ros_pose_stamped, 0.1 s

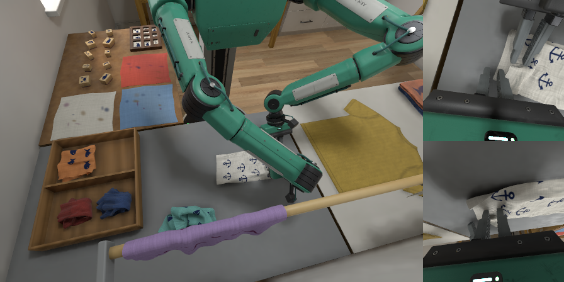R 561 47 17, -61 -1 -79, 0 -100 1, 14. L 516 91 17, 59 6 -81, 4 -100 -4, 14. Base. Camera 826 -283 719, -50 15 -85, 24 97 3
right_pose: {position: {x: 0.5608, y: 0.0471, z: 0.0171}, orientation: {x: 0.946, y: -0.002, z: -0.324, w: 0.004}}
right_gripper: {position: 0.0137}
left_pose: {position: {x: 0.5162, y: 0.0908, z: 0.0170}, orientation: {x: -0.951, y: -0.014, z: -0.309, w: 0.027}}
left_gripper: {position: 0.0141}
base: {forward: 0.0000, left: 0.0000, turn_left: 0.000}

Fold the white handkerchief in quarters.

right_pose: {position: {x: 0.5661, y: 0.0483, z: 0.0161}, orientation: {x: 0.947, y: -0.002, z: -0.322, w: 0.004}}
right_gripper: {position: 0.0138}
left_pose: {position: {x: 0.5159, y: 0.0912, z: 0.0145}, orientation: {x: -0.952, y: -0.014, z: -0.306, w: 0.027}}
left_gripper: {position: 0.0143}
